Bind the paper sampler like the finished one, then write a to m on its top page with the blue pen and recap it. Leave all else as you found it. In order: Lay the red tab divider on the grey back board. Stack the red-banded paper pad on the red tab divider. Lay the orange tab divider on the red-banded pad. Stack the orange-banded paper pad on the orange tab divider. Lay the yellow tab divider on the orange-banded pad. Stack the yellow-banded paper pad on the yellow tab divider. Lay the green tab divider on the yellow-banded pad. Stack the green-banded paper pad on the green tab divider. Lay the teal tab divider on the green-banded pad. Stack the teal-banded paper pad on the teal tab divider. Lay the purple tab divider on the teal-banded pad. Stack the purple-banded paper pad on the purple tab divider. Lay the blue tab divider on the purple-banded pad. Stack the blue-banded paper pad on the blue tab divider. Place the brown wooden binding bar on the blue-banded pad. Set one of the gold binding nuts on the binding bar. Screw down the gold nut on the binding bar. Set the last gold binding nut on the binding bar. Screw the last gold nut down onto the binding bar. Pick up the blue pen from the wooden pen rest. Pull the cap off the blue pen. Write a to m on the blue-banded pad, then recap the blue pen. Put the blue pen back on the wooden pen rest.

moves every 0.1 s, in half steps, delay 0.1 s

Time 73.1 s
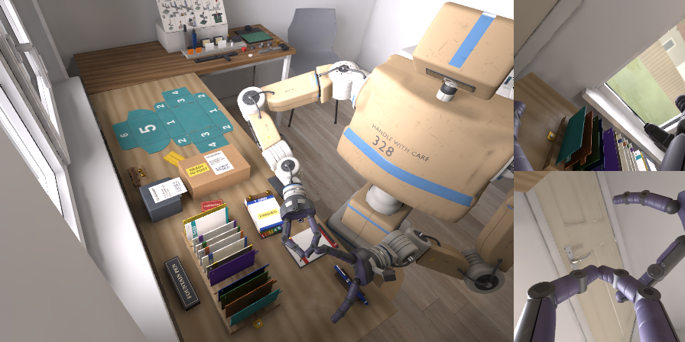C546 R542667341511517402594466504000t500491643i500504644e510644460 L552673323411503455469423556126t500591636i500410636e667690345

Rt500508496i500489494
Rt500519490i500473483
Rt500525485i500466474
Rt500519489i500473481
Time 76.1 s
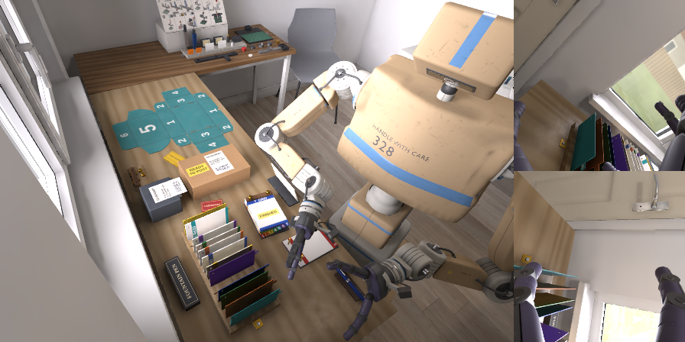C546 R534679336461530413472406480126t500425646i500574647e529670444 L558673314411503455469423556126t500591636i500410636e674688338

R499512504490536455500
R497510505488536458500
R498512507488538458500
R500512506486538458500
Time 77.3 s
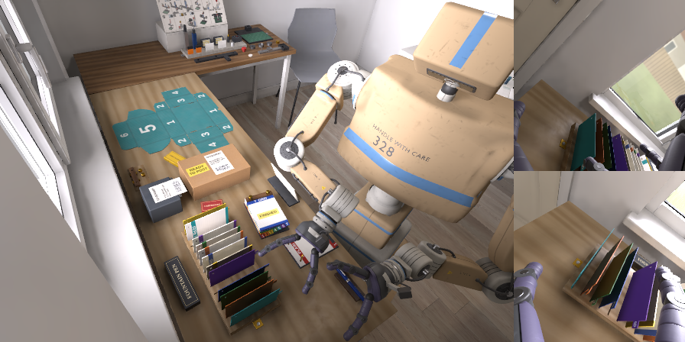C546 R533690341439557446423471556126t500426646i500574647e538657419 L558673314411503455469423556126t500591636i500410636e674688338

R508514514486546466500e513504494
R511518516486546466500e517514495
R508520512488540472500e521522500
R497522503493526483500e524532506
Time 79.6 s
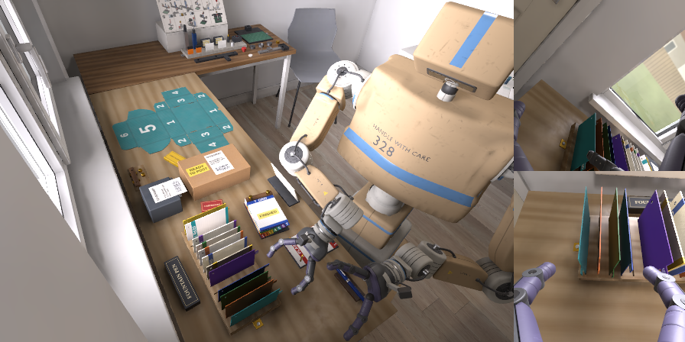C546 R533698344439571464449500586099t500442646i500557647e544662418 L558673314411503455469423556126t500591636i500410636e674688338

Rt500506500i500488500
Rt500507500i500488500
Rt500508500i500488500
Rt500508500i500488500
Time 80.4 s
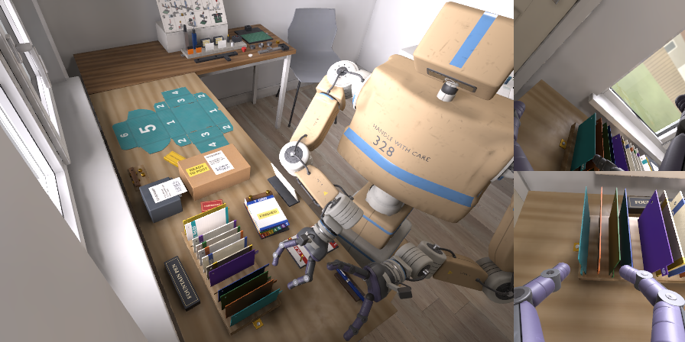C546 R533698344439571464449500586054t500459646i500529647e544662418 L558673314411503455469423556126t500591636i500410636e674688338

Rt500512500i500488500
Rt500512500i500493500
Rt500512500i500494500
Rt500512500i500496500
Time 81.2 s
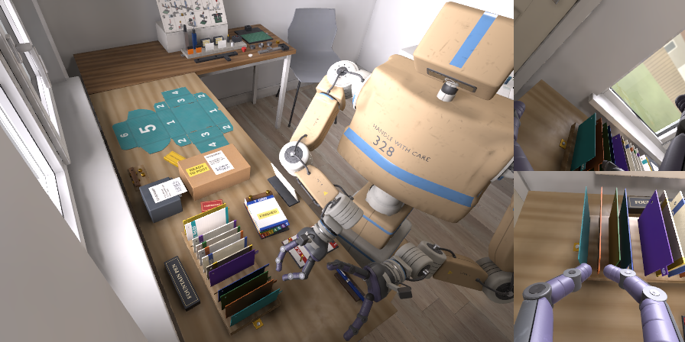C546 R533698344439571464449500586003t500486644i500506644e544662418 L558673314411503455469423556126t500591636i500410636e674688338

Rt500499502i500508503
Rt500501500i500499500
Rt500498502i500508503
hold
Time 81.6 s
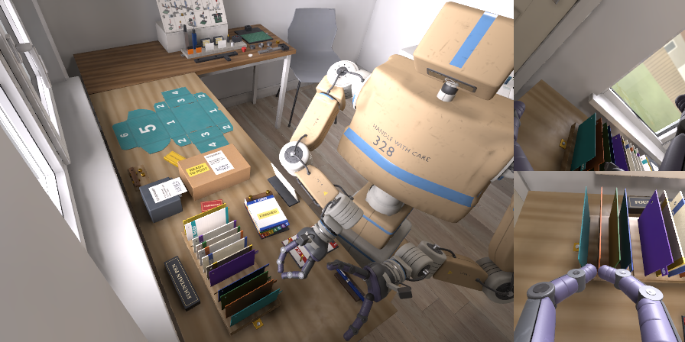C546 R533698344439571464449500586002t500488645i500507645e544662418 L558673314411503455469423556126t500591636i500410636e674688338

hold
hold
hold
R494504500
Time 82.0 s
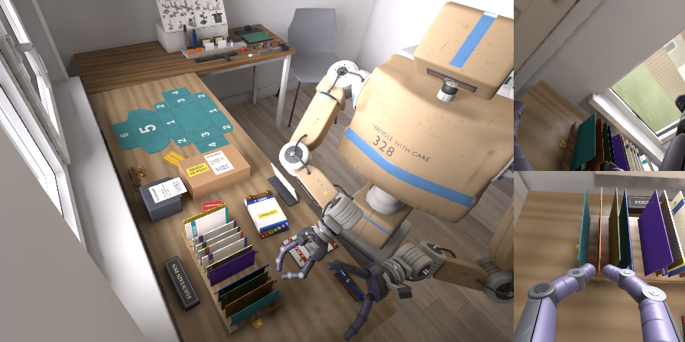C546 R533698344439571464449500586008t500487646i500512646e544662418 L558673314411503455469423556126t500591636i500410636e674688338

R486512494498500501500
R479518491
R475522490
R481518493
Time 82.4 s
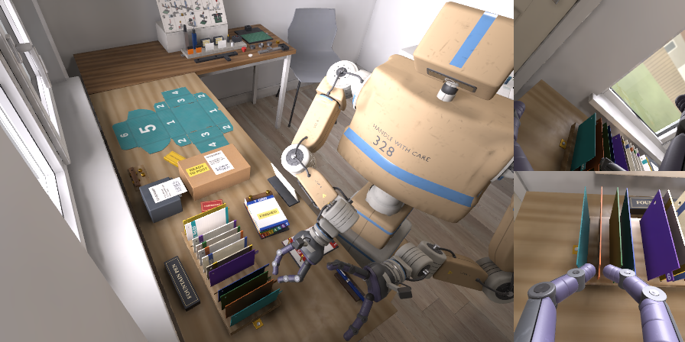C546 R529701342439571464449500586008t500487646i500512646e548668420 L558673314411503455469423556126t500591636i500410636e674688338

R488512495
hold
R499500502
Rt500505500i500497501
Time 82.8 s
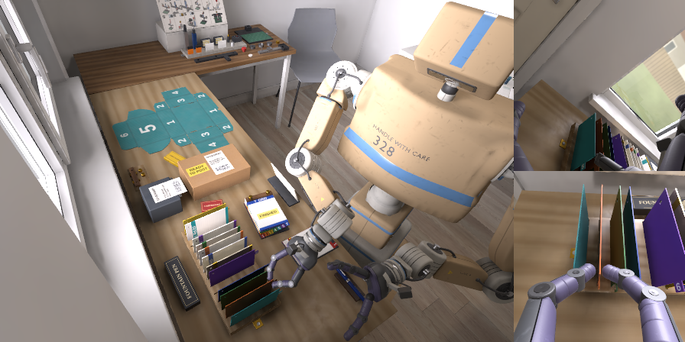C546 R527704340439571464449500586007t500487646i500511646e551670420 L558673314411503455469423556126t500591636i500410636e674688338

hold
Rt500505500i500496501
Rt500505500i500495500
Rt500510495i500485493
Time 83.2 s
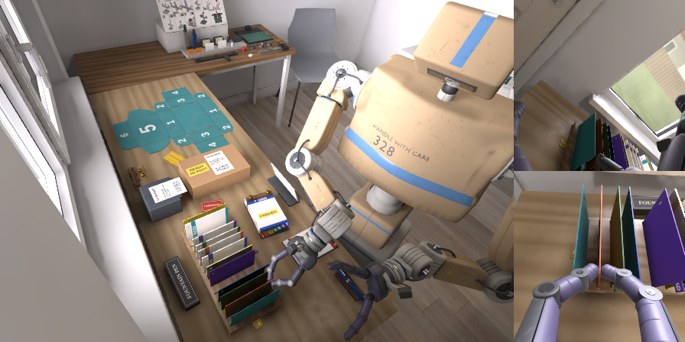C546 R527704340439571464449500586000t500492646i500508647e551670420 L558673314411503455469423556126t500591636i500410636e674688338

Rt500520488i500471482
Rt500527481i500461470
hold
Rt500526483i500462472
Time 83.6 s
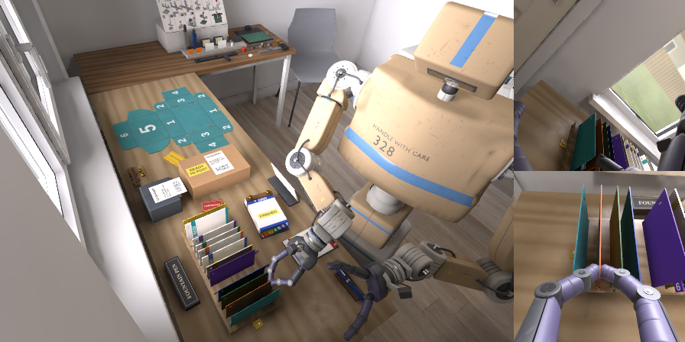C546 R527704340439571464449500586000t500495645i500506646e551670420 L558673314411503455469423556126t500591636i500410636e674688338

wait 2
R499488502
R499470502499500502500
R505440505494500508500
R515414508491498513500e439430482
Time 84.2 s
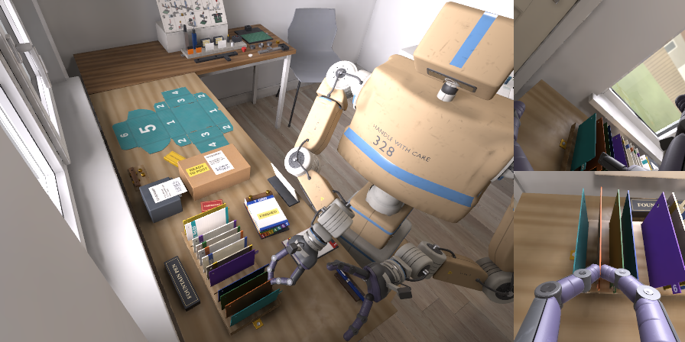C546 R526701340438570464449500586000t500495645i500506646e549668420 L558673314411503455469423556126t500591636i500410636e674688338

R520394511487498520500e430402478
R519388516487498528500e441384475
R502412516497486532500e454408492
R485438513508472537500
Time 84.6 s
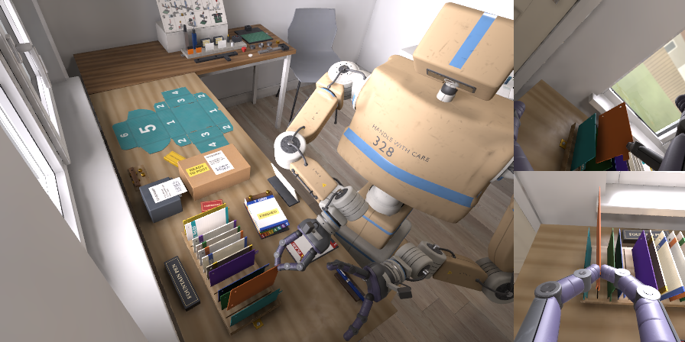C546 R530681342429556457448499585000t500495645i500506646e536648415 L558673314411503455469423556126t500591636i500410636e674688338

R473462508518460541500
R472480504524454541500
R478486502527452544500
R484486502527454546500
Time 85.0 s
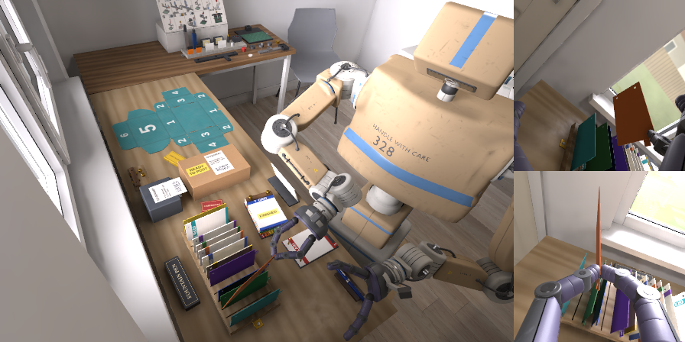C546 R525671342429541443430473567000t500495645i500506646e526640421 L558673314411503455469423556126t500591636i500410636e674688338

R488488503526454547500
R494490502526456547500
R499494502524458549500
R501494502523458552500e475504551
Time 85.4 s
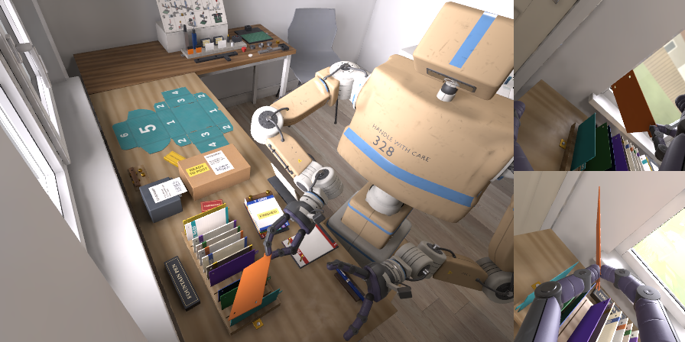C546 R522669342439530427430437533000t500495645i500506646e518641432 L558673314411503455469423556126t500591636i500410636e674688338

R504496501523460552500
R507498502521462554500
R509498504522462556500
R512498505519464555500
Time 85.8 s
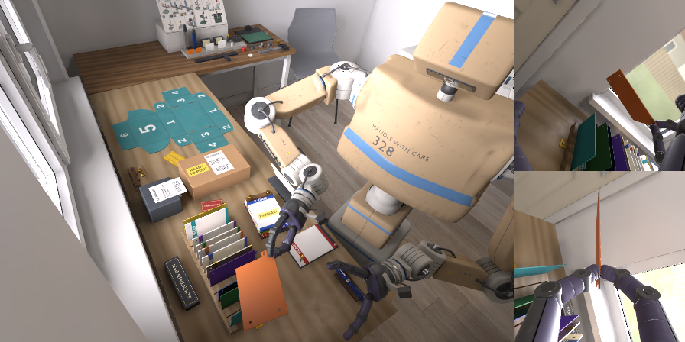C546 R523668341452522415457410501000t500495645i500506646e513638440 L558673314411503455469423556126t500591636i500410636e674688338

R514500504518464557500
R514500504518464557500e488492530 L501498504
R514500506516466558500e488506541 L497498511
R515500510515466560500e489500536 L491498519
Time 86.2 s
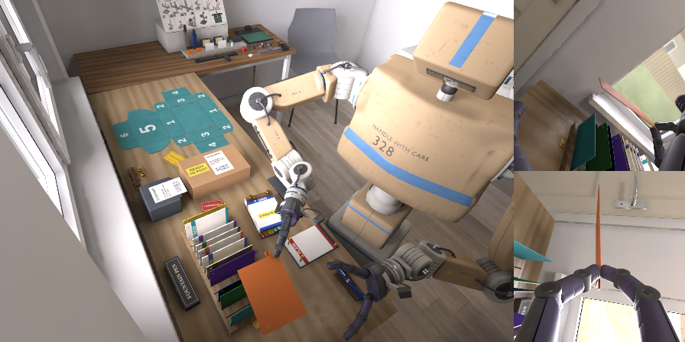C546 R525669341468517407500402481000t500495645i500506646e510633445 L558673314411503455469423556126t500591636i500410636e674688338

R519500509513466561500e492496529 L483496530
R521500509511466561500e492494525 L479496537
R523498508509466562500e494494522 L482496534
R528494505507466562500e496494516 L489498526
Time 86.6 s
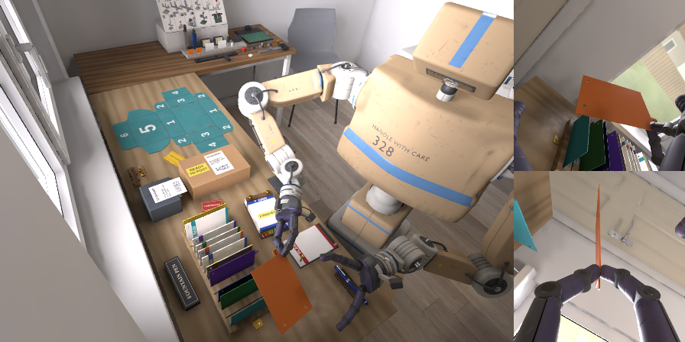C546 R530669343485516402549415479000t500495645i500506646e508633452 L554673320411503455469423556126t500591636i500410636e669689342

R535490499503468562500e497486505 L496498514
R542488494502468560500e499486496
R543488490500470552500e500490494
R537490492499476542500e501490489
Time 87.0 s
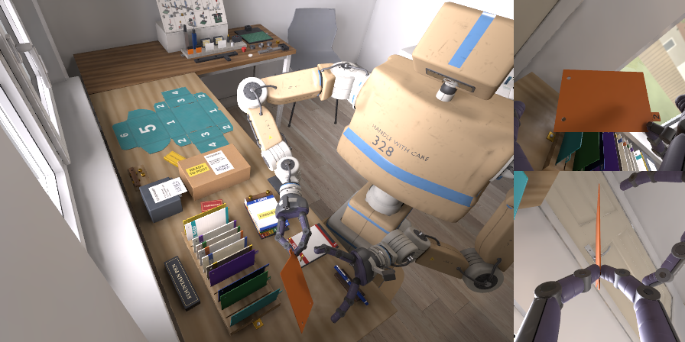C546 R537668343502516401585448493000t500495645i500506646e508631454 L552673323411503455469423556126t500591636i500410636e667690345

R524492495499486525500
hold
R504496501500498500500
hold
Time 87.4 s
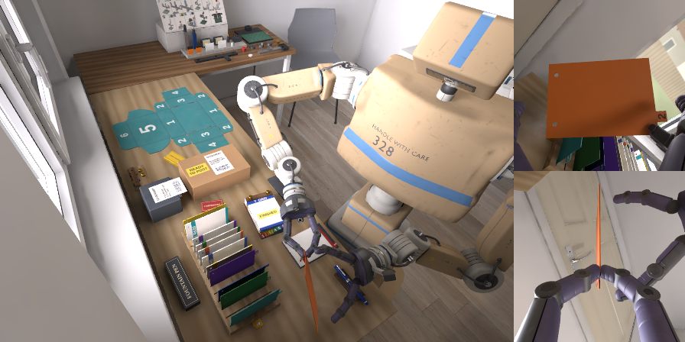C546 R542667342510516402594466504000t500495645i500506646e508630453 L552673323411503455469423556126t500591636i500410636e667690345

R502498499
hold
hold
hold
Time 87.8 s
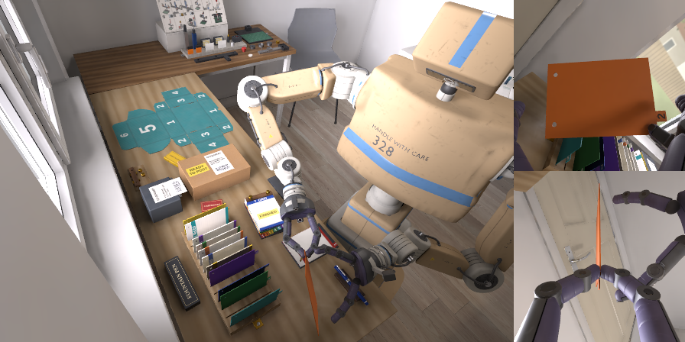C546 R542667342511516402594466505000t500495645i500506646e508630453 L552673323411503455469423556126t500591636i500410636e667690345

hold
R504498499 L504498499
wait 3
L489500497502504501500
L473504491504506505500
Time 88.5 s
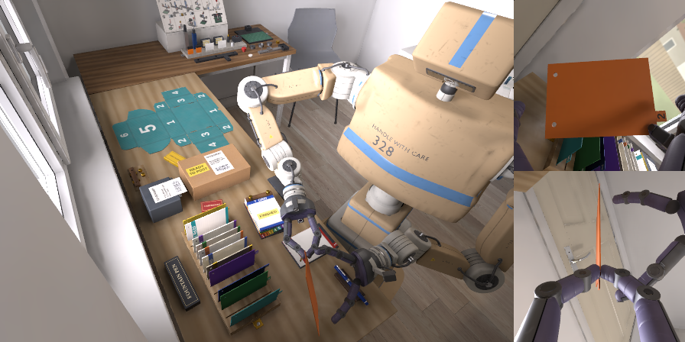C546 R542667341511516402594466505000t500495645i500506646e508630452 L553673323411503455469423556126t500591636i500410636e667690345

L459508487504508507500
L454508484506510507500e470484473
L458502485e470486481
L472498489e477492498
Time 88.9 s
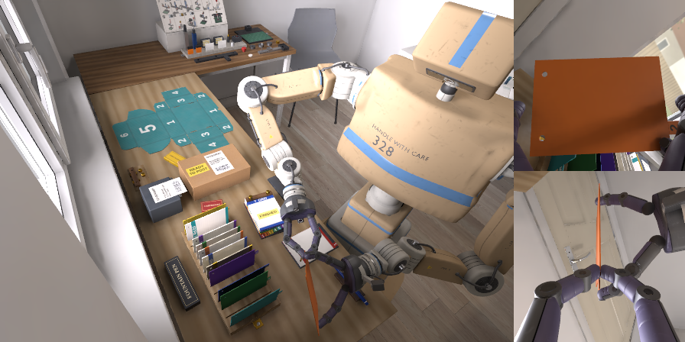C546 R542667341511516402594466505000t500495645i500506646e508630452 L544675320408500460476420555126t500591636i500410636e663688341

Le486496502
L500496500
Lt500494504i500506504
Rt500525484i500462471 Lt500488508i500512508
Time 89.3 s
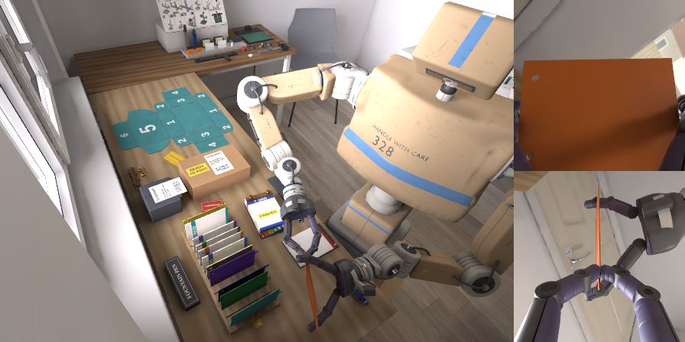C546 R542667341511516402594466505000t500495645i500506646e508630452 L540675319408500461477420555126t500591636i500410636e660687341

hold
Lt500501499i500501500
Lt500501498i500502500
Lt500499500i500506502
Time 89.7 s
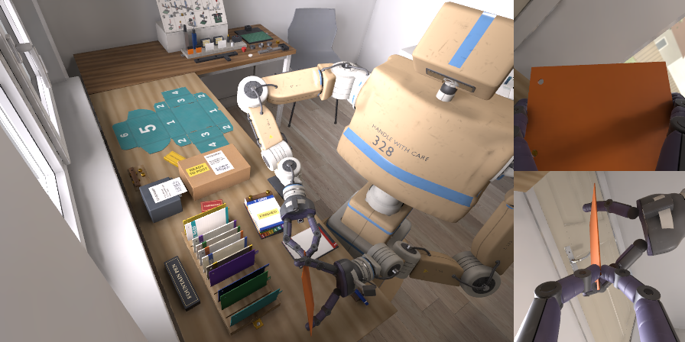C546 R542667341511516402594466504000t500495645i500506646e508630452 L540675319408500461477420555126t500585640i500415640e660687341

Lt500496502i500507503
Lt500495503i500508504
Lt500494503i500508504
Li500508504
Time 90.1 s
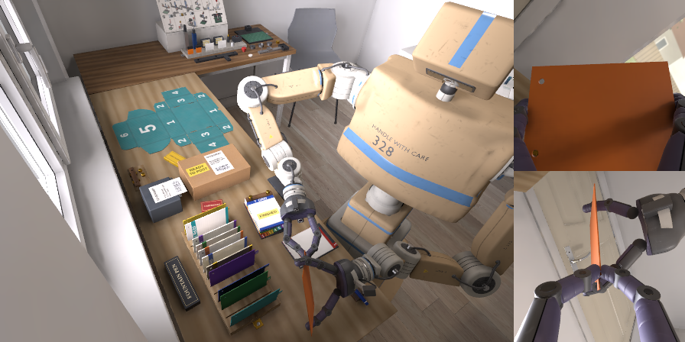C546 R542667341511516402594466504000t500495645i500506646e508630452 L540675319408500461477420555126t500583640i500419641e660687341

Li500509504
Lt500495503
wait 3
Lt500491504i500514506
Lt500486506i500522508
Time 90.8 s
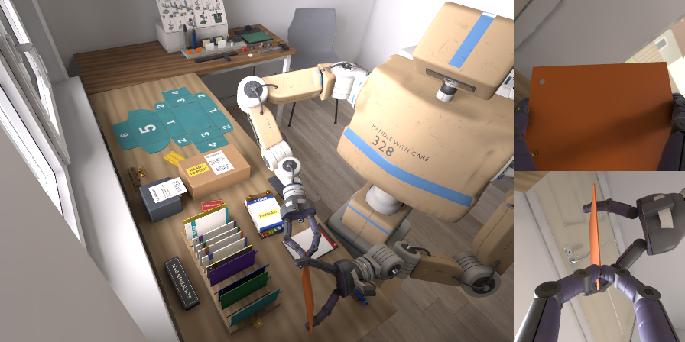C546 R542667341511516402594466504000t500495645i500506646e508630452 L540675319408500461477420555126t500583641i500419641e660687341

Lt500485506i500524508
Lt500484506i500525508
Lt500483507i500526508
Li500528508
Rt500519489i500469480 Lt500482507i500530509
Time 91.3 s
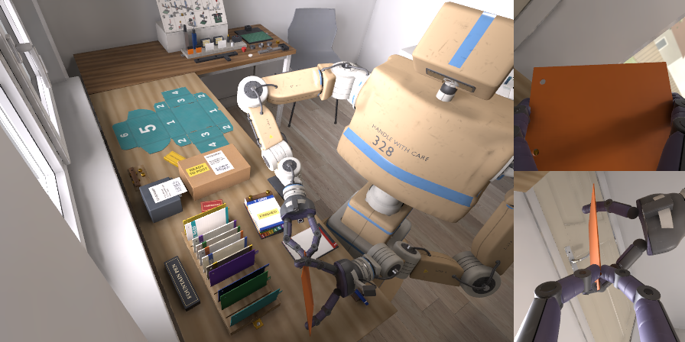C546 R542667341511516402594466504000t500495645i500506646e508630452 L540675319408500461477420555126t500581641i500420642e660687341

Rt500507497i500488495 Lt500481507i500531509
Rt500499500i500501500 Lt500480507i500533509
Rt500497500i500503500 Lt500479507i500534508
Rt500495499i500504499 Lt500478508i500536509
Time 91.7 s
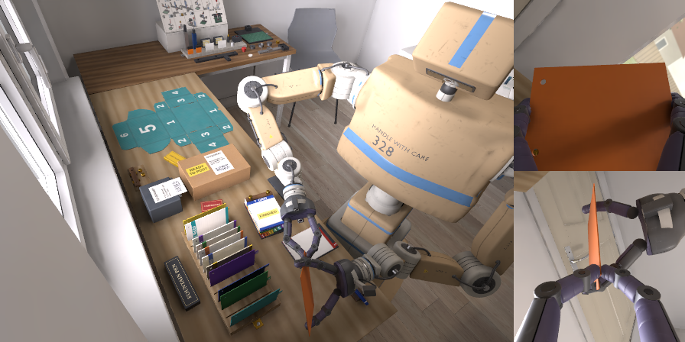C546 R542667341511516402594466505000t500493645i500508647e508630452 L540675319408500461477420555126t500581641i500420642e660687341

Rt500492500i500507499 Li500538509
Rt500492501i500506500 Lt500477508i500539509
Rt500496501 Lt500475508i500541509
hold
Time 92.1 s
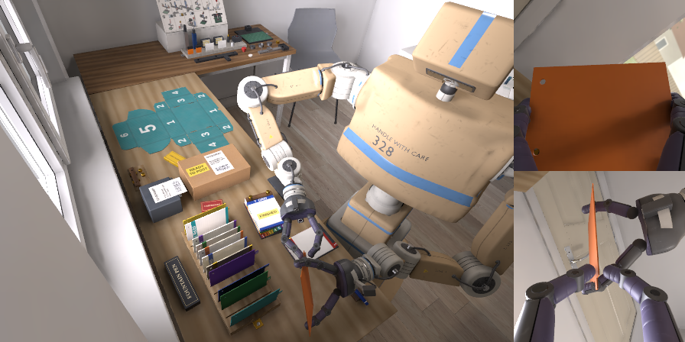C546 R542667341511516402594466505011t500486645i500513646e508630452 L540675319408500461476420555126t500581642i500420642e660687341

Lt500473508i500544509
R503496503 Lt500473508i500545508
R502494514 Lt500472508i500547508
R499494525501500502500t500503500i500497500 Lt500471508i500549508
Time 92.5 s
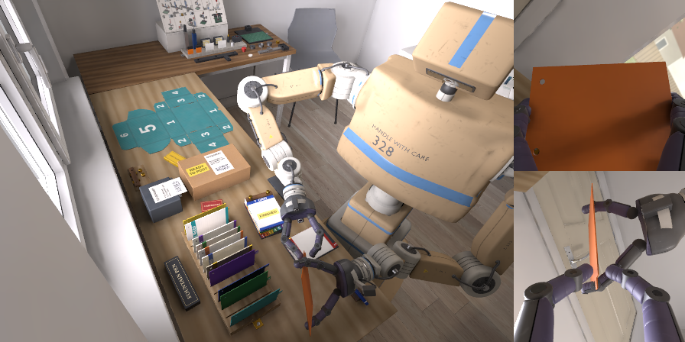C546 R542667342511516402594466505014t500485646i500515646e508630452 L540675319408500461476420555126t500580642i500420642e660687341

R497500532504496513500t500505499i500493498
R495510535509492526500t500502500i500497500e494484531
R495518526515488539500t500506498i500491497e495480526
R492524517518486549500t500499501i500502501e498472507
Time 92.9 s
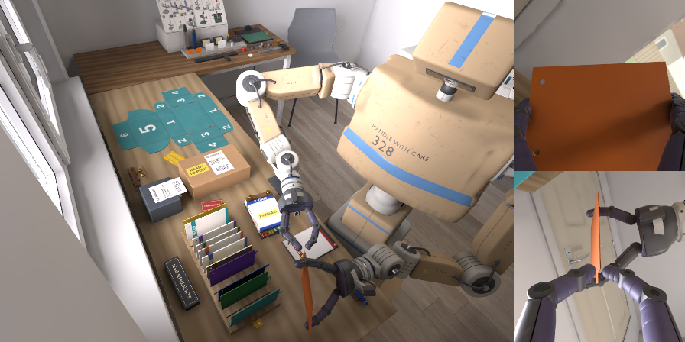C546 R541668348512521403597475506006t500488645i500511645e507628459 L540675319408500461476420555126t500580642i500420642e660687341

R489524513519484555500i500502501e499460496
R487524512521482554500e499468498 L502500501498502501500
R487522514521482552500 L502508514490512494500e510502497
R484520517521480552500 L502516531482522488500e518500491
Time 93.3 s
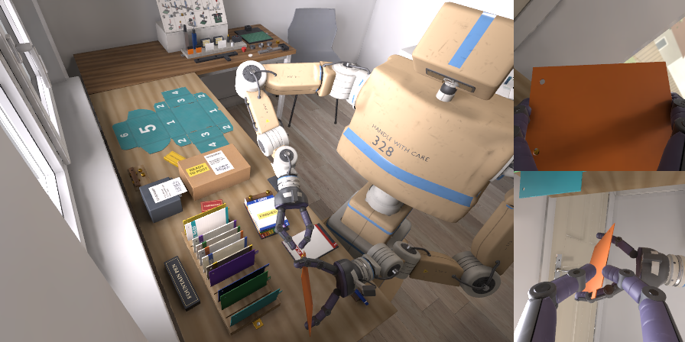C546 R539674351512538408598511517007t500488646i500511646e506622460 L540676319408500461477420555126t500580642i500420642e660687341

R484520517521478552500 L505524546474532482500
R484518517523478552500e504474484 L505532555467540478500
R483516519523478552500 L510536557464544477500
R481516522522476550500 L515536562464546475500
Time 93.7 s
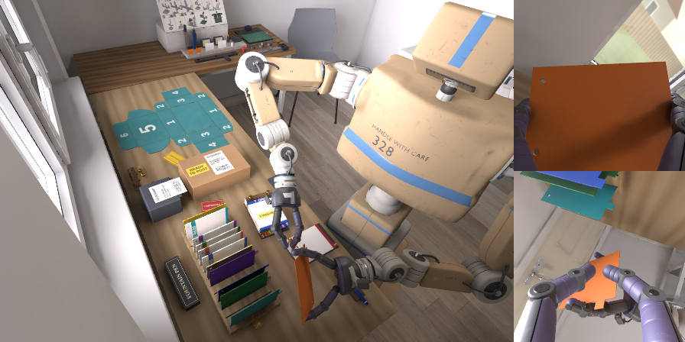C546 R535680355507555417582544536007t500488646i500512646e507614458 L540681328402507482482435573126t500580642i500420642e665685335

R482516524524476549500 L520536563466546474500
R481514522526476549500e510470475 L524536562466548476500
R482512524526474549500e511474472 L527536561466548476500t500472508i500551508
R480510524525474545500 L531534558466546476500
